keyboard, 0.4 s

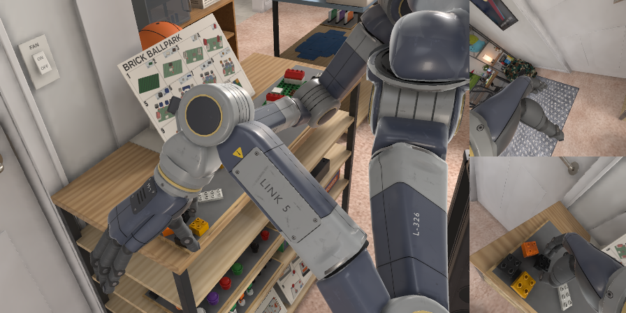R -190 718 755, 0 100 0, -93 0 38, 39, tips 15 20 125, 24 74 125, 6 73 125, -10 40 66, -21 39 59. L -154 460 394, 0 100 0, 95 0 31, 96, tips 15 12 123, 21 -106 124, 4 -106 125, -13 -107 122, -28 -104 102. Base. Camera 755, -5 60 80, 100 9 0

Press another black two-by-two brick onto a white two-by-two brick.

R> f8
